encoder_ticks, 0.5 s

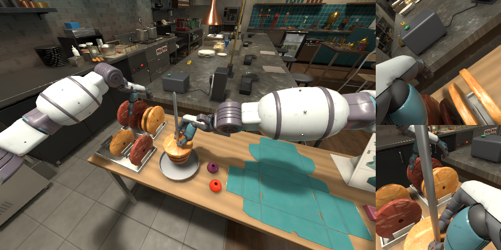R joints 123 41 -110 121 58 -29 85, 611 89 191, -25 52 -82, 90 43 0, 10, tips 22 37 151, 23 79 153, 9 54 89. L joints 84 52 -47 90 61 -69 11, 854 349 192, 2 3 -100, -95 30 -1, 119, tips 21 32 141, 30 -147 142, 6 -148 143. Torso joints 432. Base. Head 6 41. Camera 222 9 624, 75 8 -66, 10 -99 0
3449,2516,796,3420,2709,1722,3014,10,22,37,151,23,79,153,9,54,89,3007,2636,1519,3077,2738,1265,2168,119,21,32,141,30,-147,142,6,-148,143,432,0,0,2048,2114,2518

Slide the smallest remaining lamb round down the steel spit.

3582,2569,744,3411,2956,1757,2824,30,21,23,154,21,92,155,9,54,93,2984,2633,1499,3063,2727,1309,2167,119,21,32,141,30,-148,142,6,-148,143,432,0,0,2048,2115,2517
